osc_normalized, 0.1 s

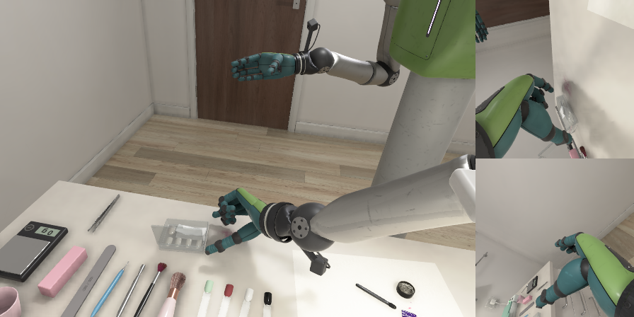R 467 -94 235, 65 76 -5, 76 -65 -9, 96, tips 15 -12 123, 21 106 124, 4 106 125, -13 107 122, -28 104 102. L 558 297 33, 86 -5 -51, 10 99 7, 61, tips 15 5 124, 15 -98 125, 6 -44 74, -10 -40 66, -22 -39 59. Camera 555 750 499, -6 -83 -55, -100 4 4

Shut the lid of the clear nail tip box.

[0.000, 0.000, 0.000, 0.000, 0.000, 0.000, -1.00, 0.000, 0.000, 0.000, 0.000, 0.000, 0.000, 0.000, 0.000, 0.000, 0.000, 0.000, 0.000, 0.000, 0.000, 0.000, 0.027, -0.002, -0.024, 0.000, 0.000, 0.000, -0.25, -0.001, -0.008, 0.000, 0.000, 0.007, 0.000, 0.000, 0.000, 0.000, 0.000, 0.000, 0.000, 0.000, 0.000, 0.000]
